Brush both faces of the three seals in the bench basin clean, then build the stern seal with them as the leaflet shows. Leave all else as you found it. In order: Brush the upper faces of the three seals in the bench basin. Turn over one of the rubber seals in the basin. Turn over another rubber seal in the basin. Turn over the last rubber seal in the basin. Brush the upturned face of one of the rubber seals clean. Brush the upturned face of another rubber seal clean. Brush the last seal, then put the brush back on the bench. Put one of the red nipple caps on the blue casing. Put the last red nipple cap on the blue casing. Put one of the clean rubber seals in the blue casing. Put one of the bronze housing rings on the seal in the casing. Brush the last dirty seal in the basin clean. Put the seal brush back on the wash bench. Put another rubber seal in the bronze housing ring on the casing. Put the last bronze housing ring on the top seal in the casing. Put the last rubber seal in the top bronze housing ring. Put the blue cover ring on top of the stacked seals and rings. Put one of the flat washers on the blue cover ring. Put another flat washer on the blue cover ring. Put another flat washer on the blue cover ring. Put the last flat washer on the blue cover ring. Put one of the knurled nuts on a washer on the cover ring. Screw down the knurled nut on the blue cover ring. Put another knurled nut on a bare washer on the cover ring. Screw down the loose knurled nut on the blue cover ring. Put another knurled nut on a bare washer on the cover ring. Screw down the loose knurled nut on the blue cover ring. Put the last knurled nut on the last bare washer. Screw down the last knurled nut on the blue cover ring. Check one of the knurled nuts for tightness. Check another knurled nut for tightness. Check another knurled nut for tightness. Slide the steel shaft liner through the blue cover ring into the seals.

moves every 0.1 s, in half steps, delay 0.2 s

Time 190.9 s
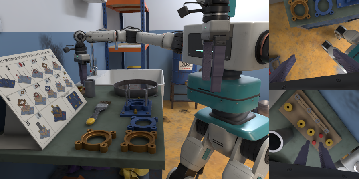C516 R424575542500600500445500583030e495509566 L552542398500600500515500599128e605488346

R503540500
R500516500499498501500
R500502500
hold
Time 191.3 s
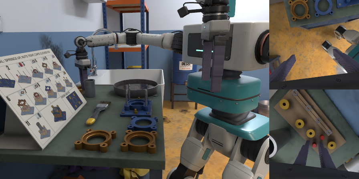C516 R424582542500600500444500583030e495511566 L552542398500600500515500599128e605488346

R500500500
R500500500500500500470
hold
hold
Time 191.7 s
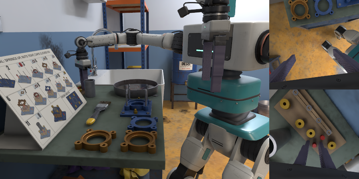C516 R424582542500600500444500583030e496511567 L552542398500600500515500599128e605488346

hold
hold
hold
hold
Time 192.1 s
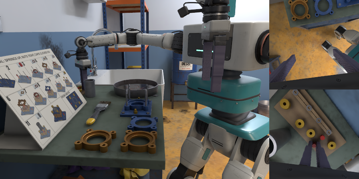C516 R424582542500600500444500583014e496511567 L552542398500600500515500599128e605488346

hold
R500456500
R503412497
R521406485
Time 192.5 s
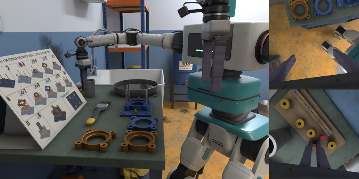C516 R424582542500600500444500583014e496511567 L552542398500600500515500599128e605488346

R542424471
R562450454
R576472443
R582480441
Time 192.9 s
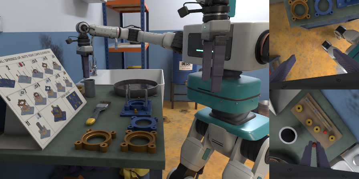C516 R431562538499600500444499583014e498508569 L552542398500600500515500599128e605488346

R583484439
R585490438e510500510
R586496436e508498509
R585510438e506500506
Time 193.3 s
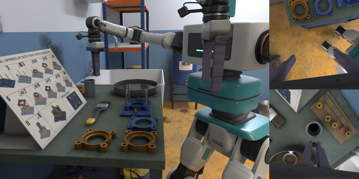C516 R448558524498600500444499583014e502509574 L552542398500600500515500599128e605488346

R583524439e503502503
R583530439e499500499
R583530439
R582532438
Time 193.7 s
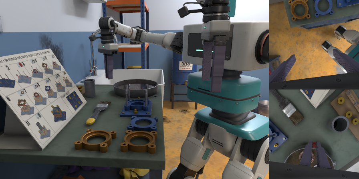C516 R467561511499600500444499583014e503509575 L552542398500600500515500599128e605488346

R580532439
R583532439
R583532439e472480463
R583532439e468472450
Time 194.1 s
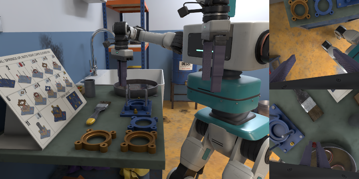C516 R484567498499600500444499583014e500508572 L552542398500600500515500599128e605488346

R576530443
R547522465
R519514488
R504508499
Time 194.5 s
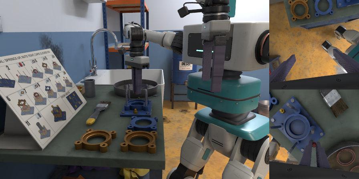C516 R501574486499600500444499583014e493502561 L552542398500600500515500599128e605489347

R500504500
hold
hold
R499502499
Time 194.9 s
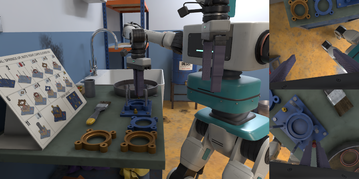C516 R502575485500600500444500583014e493502560 L552542398500600500515500599128e605489347

R499506499501502499500
R500512500
R500516500500500500500
R500518500
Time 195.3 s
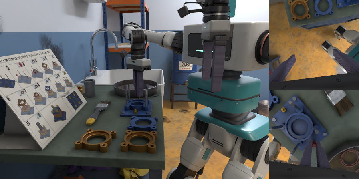C516 R501576485500600500445500583014e492503559 L552542398500600500515500599128e605489347

R501518501
R500516500
hold
hold
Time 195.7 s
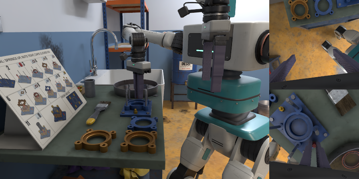C516 R502579485500600500444500583014e492504559 L552542398500600500515500599128e605489347

hold
R499500499500500500500
hold
hold
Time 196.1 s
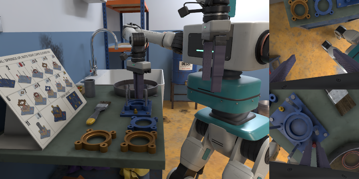C516 R502579485500600500444500583014e492504559 L552542398500600500515500599128e605489346

hold
R500500500
hold
hold
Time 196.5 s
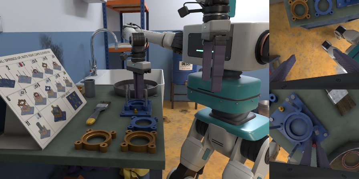C516 R502579485500600500444500583014e492504559 L552542398500600500515500599128e605489347

hold
R500500500500500500510
R500500500500500500509
hold
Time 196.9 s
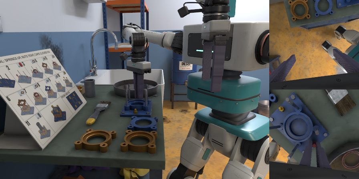C516 R502579485500600500444500583014e492504559 L552542398500600500515500599128e605489347

hold
hold
hold
hold
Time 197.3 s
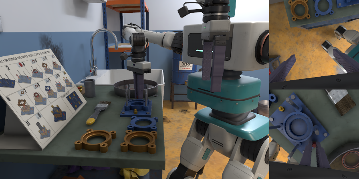C516 R502579485500600500444500583014e492504559 L552542398500600500515500599128e605489347

hold
R500490500
R497454500
R489424505
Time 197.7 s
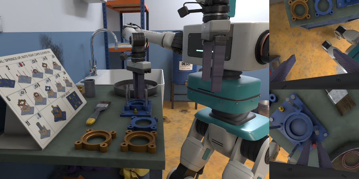C516 R502579485500600500444500583023e492504559 L552542398500600500515500599128e605489347

R463432525499504501500
R433456545500508503500
R416476556500510503500
R411488558500510506500
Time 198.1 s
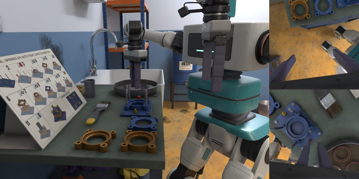C516 R496565489499600499446500584023e495502563 L552542398500600500515500599128e605489347

R411492561500510506500
R411492561500512506500
R410492559498512507500
R408492561498510507500
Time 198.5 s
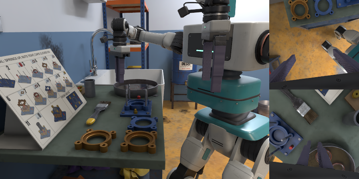C516 R476562502496600498453500588023e501508572 L552542398500600500515500599128e605489346

R408492561501510507500
R410492559501510507500e506494503
R410490559498510507500
R407488559498510507500
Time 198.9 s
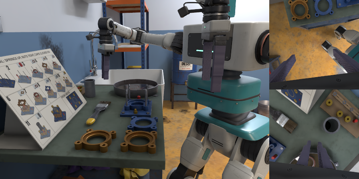C516 R457560515492600498460499592023e504511576 L552542398500600500515500599128e605489346

R408492561498510507500
R407492559498512507500
R408492558498512507500
R411496558500510508500
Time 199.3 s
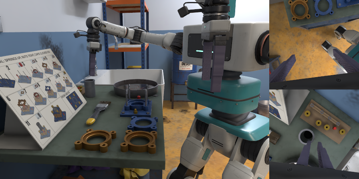C516 R437558529488599496468500595023e503510575 L552542398500600500515500599128e605489347

R417516552500508508500
R431542544500508506500
R460574525
R484588507
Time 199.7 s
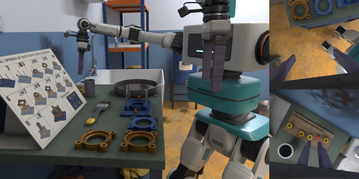C516 R419560541485599495475501597023e499508570 L552542398500600500515500599128e605489347

R497562500
R500526500
hold
hold
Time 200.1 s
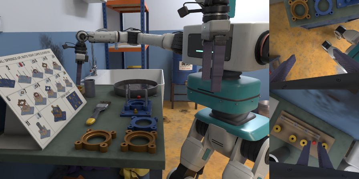C516 R415574543484599496476500597023e497511569 L552542398500600500515500599128e605489347

R500504500
R500526500
R500546500
R500538500
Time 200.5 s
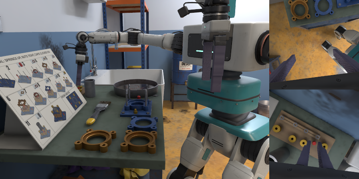C516 R415575543483598496476500597023e498512569 L552542398500600500515500599128e605489347

R500518500
Re501496501
hold
hold
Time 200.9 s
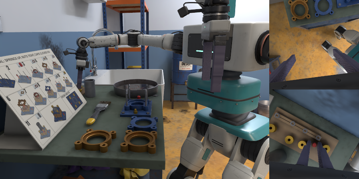C516 R415582543483599496476500597023e498513569 L552542398500600500515500599128e605489347

R500500500500500500477
hold
hold
R500500500
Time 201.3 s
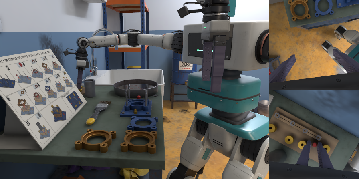C516 R415582543483599496476500597023e498513569 L552542398500600500515500599128e605488346

hold
hold
hold
hold
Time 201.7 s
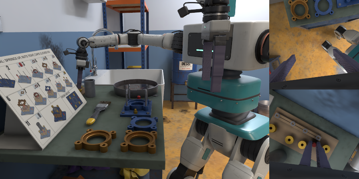C516 R415582543483598496476500597014e498513569 L552542398500600500515500599128e605488346

R500456500
R501410499
R512396489
R522410476
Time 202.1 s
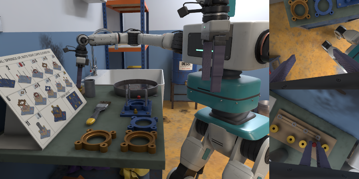C516 R415575543483598496476500597014e498512570 L552542398500600500515500599128e605488346

R540444453
R558476430e515492513
R566490422
R569494419
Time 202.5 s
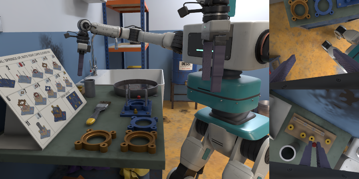C516 R422559535482598496476500597014e499508570 L552542398500600500515500599128e605488346

R571496418
R572498419
R571496418
R569496419
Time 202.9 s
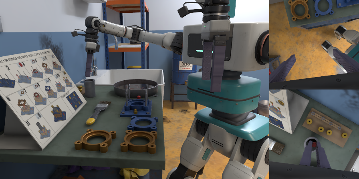C516 R437557517482598497476499597014e501508572 L552542398500600500515500599128e605489347

R569496419e486480480
R569496419e482472470
R569496419
R569496419
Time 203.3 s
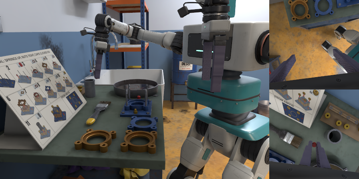C516 R453556499482598496476499597014e498505568 L552542398500600500515500599128e605489347

R569494419
R568494421
R568496421e478464437
R568496421e481460432
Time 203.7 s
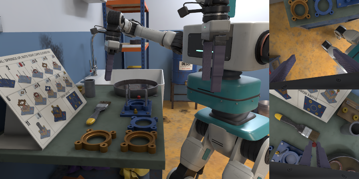C516 R468555481483598496476499597014e493499559 L552542398500600500515500599128e605489347

R568494421e484462426
R569494419
R568494421
R566502425
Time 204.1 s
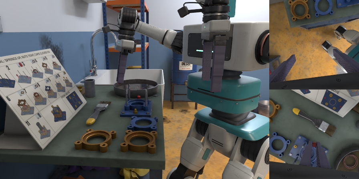C516 R483554464483598496476499597014e489490543 L552542398500600499515500599128e605489347

R553534440
R535566458
R516590479
R504596496e486532483
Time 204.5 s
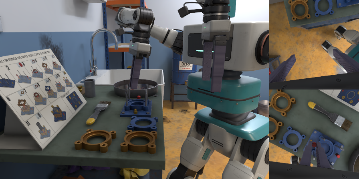C516 R495556450483598497476499597014e487486525 L552542398500600500515500599128e605489347

R499564501e492520494
R499526501
R500508500
R500502500
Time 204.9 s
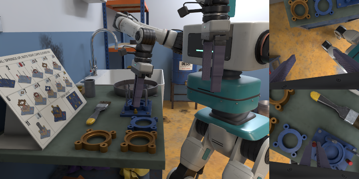C516 R497575447483599496476500597014e484492519 L552542398500600500515500599128e605488347

hold
hold
R500502500
R500504500
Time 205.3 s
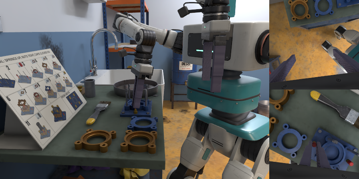C516 R497575447483598496476500597014e484492519 L552542398500600500515500599128e605489346

R500512500
R500516500
R500518500
R500518500
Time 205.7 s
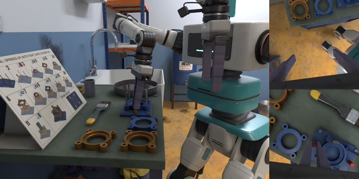C516 R497577447483599496476500597014e484493519 L552542398500600500515500599128e605489346

hold
R499508499
hold
hold
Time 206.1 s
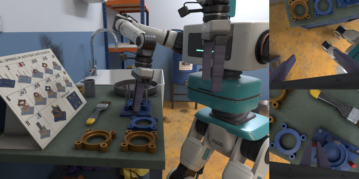C516 R497579447483598496476500597014e483494518 L552542398500600500515500599128e605488346

R500500500
hold
hold
hold
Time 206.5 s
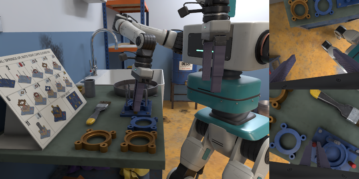C516 R497579447483598496476500597014e483494518 L552542398500600500515500599128e605489346

R499500499500500500510
hold
hold
hold
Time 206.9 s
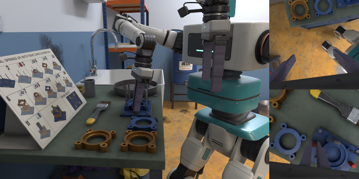C516 R497579447483598496476500597014e483494518 L552542398500600500515500599128e605489346

hold
hold
R500490500
R500462500
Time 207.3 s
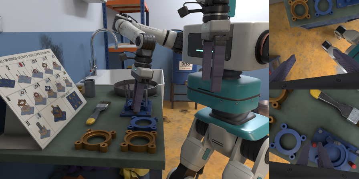C516 R497579447483598496476500597024e483494518 L552542398500600500515500599128e605489346

R500436500
R500424500
R500422500
R500422500
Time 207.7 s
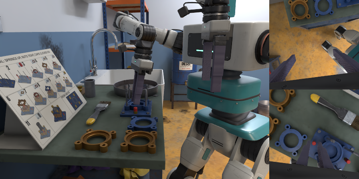C516 R497569447483598496476500597024e484491520 L552542398500600500515500599128e605489346

R500436500
R500466500
R500492500
hold
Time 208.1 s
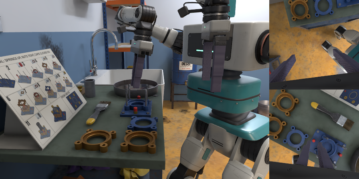C516 R497554447483598496476500597024e487485522 L552542398500600500515500599128e605489346

hold
B499500497
B497500487
B493500472
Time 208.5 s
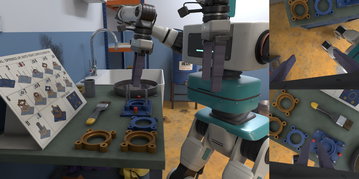C516 R497553447483598496476500597024e487484522 L552542398500600500515500599128e605489346

B489500457
R500500503 L500500503 B486501444
B485501436
L499500501 B484501433
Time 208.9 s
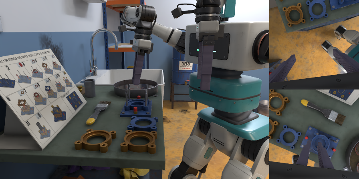C516 R498554460483598498486500599024e494484532 L548542405500600500525500597128e597489348

B484501435
R501500501 B485501440
B488501449
B491500462
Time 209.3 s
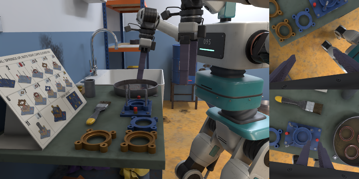C516 R504554484483598501506500600024e514484555 L541542420500600500544500590128e577488354

R499500499 L500500497 B495500478
R500500497
R499500496
hold
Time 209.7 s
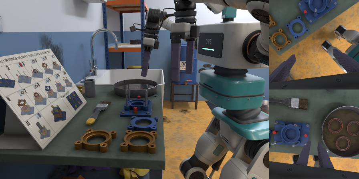C516 R508554495483598503516500599024e528484567 L539542428500600499552501585128e567488360

L500500500
hold
hold
R483518528501484496516
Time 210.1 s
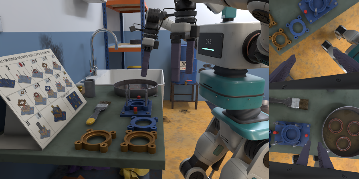C516 R508554494483598503516500599024e528484567 L539542427500600500552500585128e567488359

R464536557503468489532
R458544569503464486500
R459544567503464489540
R461542566502462490527
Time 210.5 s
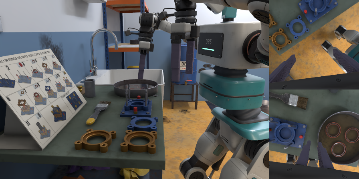C516 R503559502488599502501498600034e528489572 L539542427500600500552500585128e567489359

R458540566502462490524
R458542566500462489500
R462540562499466490500
R478524538500480494500
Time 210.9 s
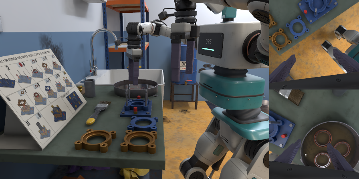C516 R494568517496600501472498596088e531499582 L539542427500600500552500585128e567489359

R493506513
R500498500501498501500
hold
R499504499e500492497
